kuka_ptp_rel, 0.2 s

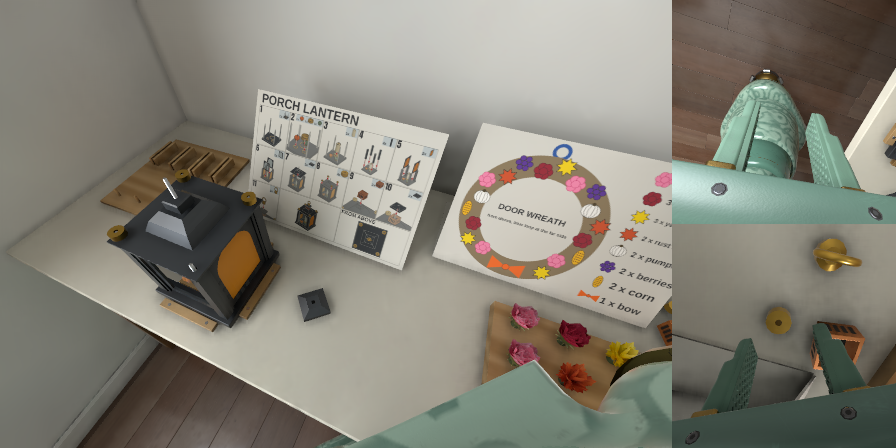R joints 125 118 -127 65 109 -88 -100, 128 -753 64, 0 0 -100, -98 21 0, 48. L joints 74 95 -72 140 118 -101 -52, 299 369 199, 0 -1 -100, 77 -63 0, 40. Torso joints 311. Base. Head -20 51. Camera 148 -27 581, 59 -22 -78, -35 -94 0

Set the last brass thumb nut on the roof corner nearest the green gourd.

R: PTP_REL {A1 0.60, A2 -0.07, A3 -1.27, A4 -0.50, A5 -0.18, A6 1.00, A7 -0.58}
L: PTP_REL {A1 -0.04, A2 0.17, A3 -0.05, A4 0.14, A5 -0.10, A6 0.14, A7 -0.08}
